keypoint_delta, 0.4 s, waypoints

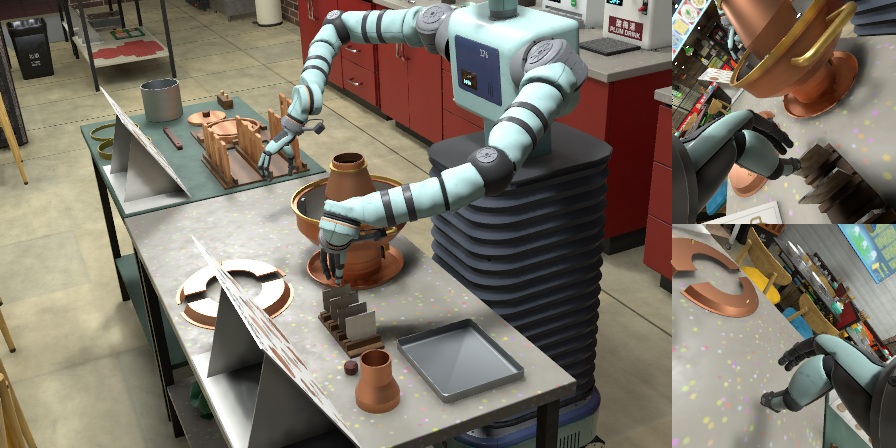R -201 788 1935, 0 100 0, -92 0 -39, 43, tips 13 11 105, 17 67 106, 4 68 105. L -62 833 1469, 0 100 1, 38 1 -92, 16, tips 13 -25 105, 18 -53 105, 3 -53 105. Base. Camera 1687, -3 44 90, 100 7 0

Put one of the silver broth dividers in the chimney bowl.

R500500500495500498504500502t500500500i500500500m500500500 L499535501496499510504499488t500494500i500505500m500506500 B500500500
